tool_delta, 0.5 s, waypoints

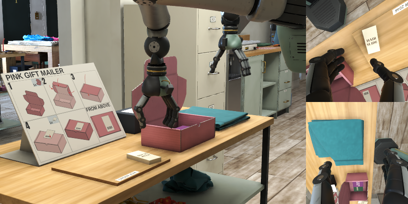R 304 215 1909, 0 100 1, 83 0 -56, 126, tips 0 -75 145, 23 74 147, 0 74 147, -23 74 147. L 8 321 1439, -1 100 1, -93 -1 -37, 65, tips 0 43 145, 23 -39 146, 0 -40 146, -23 -40 147. Camera 433, 0 18 98, 100 0 0

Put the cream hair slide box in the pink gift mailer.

R500500500i500500500m500500500r500500500 L536550539500500454499t500499500i500500500m500500500r500500500
